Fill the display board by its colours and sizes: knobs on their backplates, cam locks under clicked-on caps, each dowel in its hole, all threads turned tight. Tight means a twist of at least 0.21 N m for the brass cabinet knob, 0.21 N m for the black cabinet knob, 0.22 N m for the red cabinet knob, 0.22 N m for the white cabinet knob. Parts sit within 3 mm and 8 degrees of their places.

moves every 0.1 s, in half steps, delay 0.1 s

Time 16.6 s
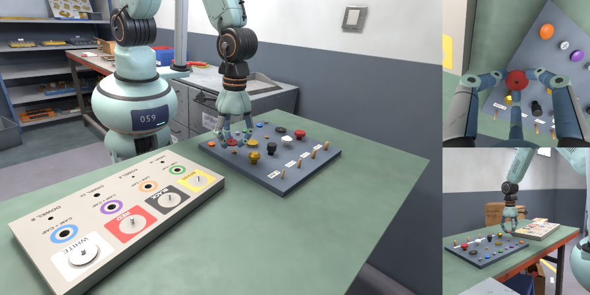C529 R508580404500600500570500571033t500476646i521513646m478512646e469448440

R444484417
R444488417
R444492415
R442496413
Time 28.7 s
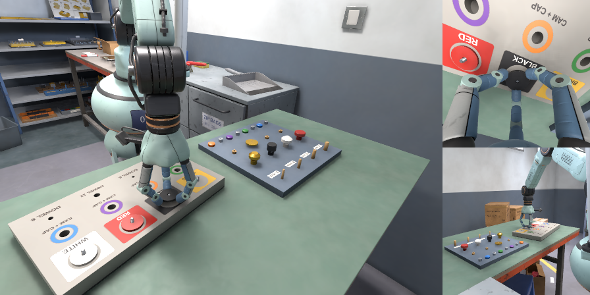C529 R476587353500600500570500571033t500477647i522513647m479512646e454465414

hold
hold
hold
R500500500t500505498i494496497m505497498
R500502500t500499500i499500500m500499500
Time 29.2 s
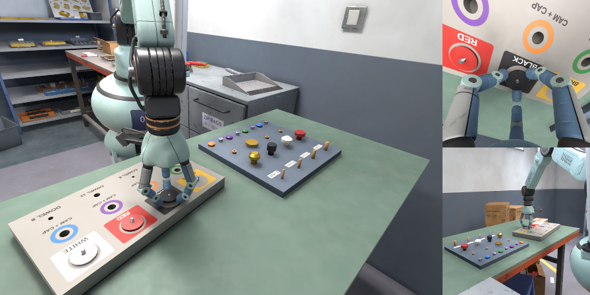C529 R476587353500600500570500571033t500477647i523513647m479513646e454466413

Rt500498500i502501500m498501500
R502498502t500496500i503502500m497502500
R507484509t500489500i509505500m491505500
R514468521m492504500
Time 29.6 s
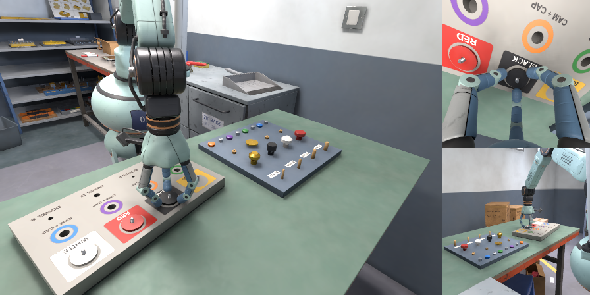C529 R476587353500600500570500571039t500473647i525514647m477514646e454466413

R532460545t500494500i504503500m495502500
R550460568
R560470583
R560482587
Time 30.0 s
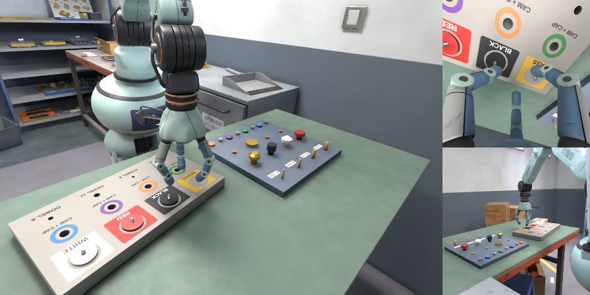C529 R485578365500600499570501571054t500465647i531518647m470517646e456457421

R564490589
R564496591
R564498589
R564500589
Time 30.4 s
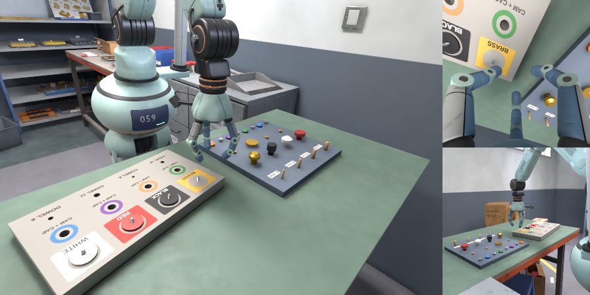C529 R498576384499600499570501571054t500465647i531518647m470517646e462450432

R564504591
R562506591502500498500
R562508587
R564512587
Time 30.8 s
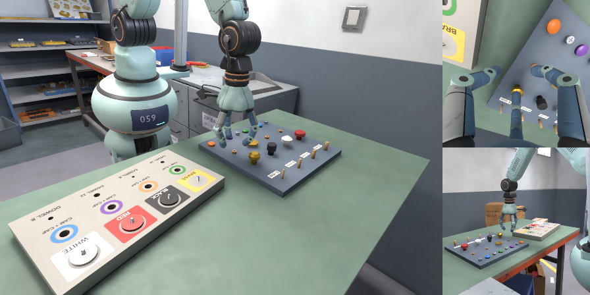C529 R512577404500600499570501571054t500465647i531518647m470517646e469448440

R562520587
R557526579
R541530561
R525528536
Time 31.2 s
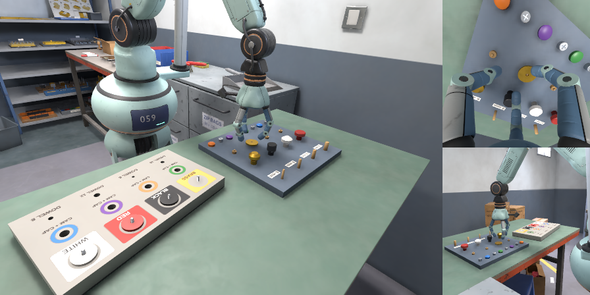C529 R525582422500600499570501571054t500465647i531518647m470517646e477449448

R511518515
hold
R500500500
hold
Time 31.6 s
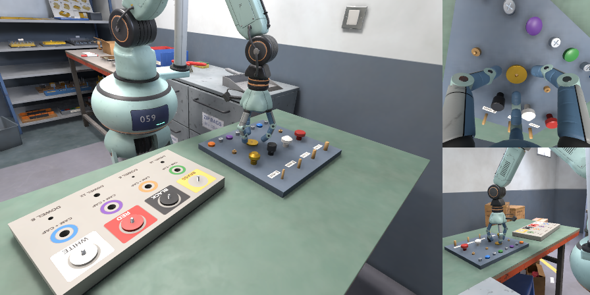C529 R527585426500600500570500571054t500465647i531518647m470517646e481452449

R500502500t500506500i496497500m504498500
R500510500
R500520500t500506500i495497500m504498500
R500522500t500506500i495498500m504497500
R500518500t500506500i495498500m504497500
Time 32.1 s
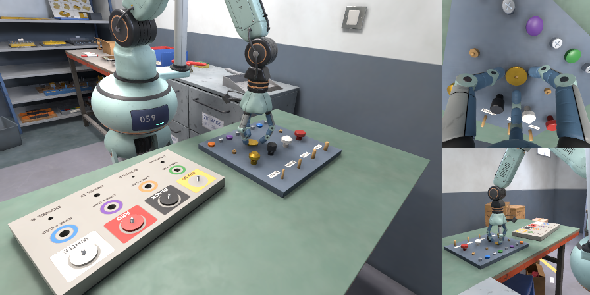C529 R527587426500600500570500571044t500471647i527515647m474516646e482453448

R500512500t500506500i495497500m504497500
R500508500t500501500i496497500m504498500
Rt500502499i499499500m501500500
Rt500505498i495497498m504498498
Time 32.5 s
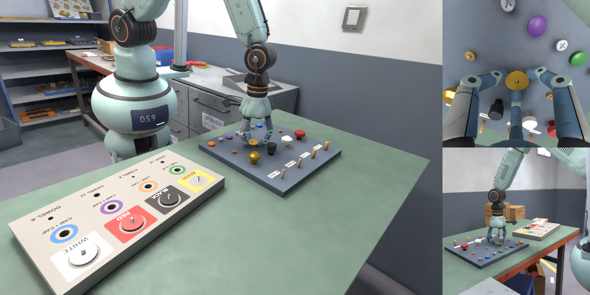C529 R527590426500600500570500571035t500475647i522513647m477513647e483455447

Rt500509496i491495496m509495496
Rt500511496i489493495m511494495
hold
hold
R502498500
